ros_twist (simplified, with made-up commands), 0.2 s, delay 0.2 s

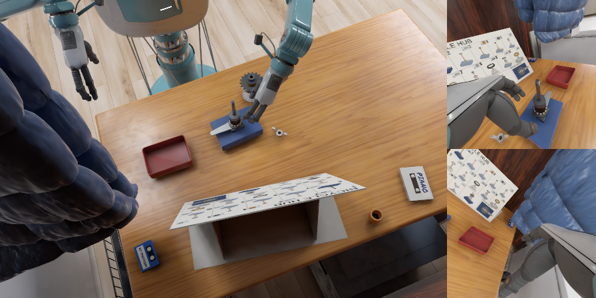R 501 -118 297, 0 0 -100, 100 0 0, 96, tips 15 -12 123, 21 106 124, 4 106 125. L 538 277 122, -14 -46 -88, -96 29 0, 62, tips 15 -8 124, 24 -85 126, 6 -85 125. Base. Camera 1124 234 988, -47 -5 -88, 9 99 -11

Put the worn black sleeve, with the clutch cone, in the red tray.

right_twist: {linear: {x: 0.000, y: 0.000, z: 0.000}, angular: {x: 0.00, y: 0.00, z: 0.00}}
right_gripper: {position: 0.096}
right_thumb: {thumb_x: 0.000, thumb_y: 0.000, thumb_z: 0.000}
right_index: {index_x: 0.000, index_y: 0.000, index_z: 0.000}
right_middle: {middle_x: 0.000, middle_y: 0.000, middle_z: 0.000}
left_twist: {linear: {x: 0.003, y: -0.003, z: -0.001}, angular: {x: 0.02, y: 0.00, z: 0.00}}
left_gripper: {position: 0.062}
left_thumb: {thumb_x: 0.000, thumb_y: 0.000, thumb_z: 0.000}
left_index: {index_x: 0.000, index_y: 0.000, index_z: 0.000}
left_middle: {middle_x: 0.000, middle_y: 0.000, middle_z: 0.000}
cmd_vel: {linear: {x: 0.000, y: 0.000}, angular: {z: 0.00}}
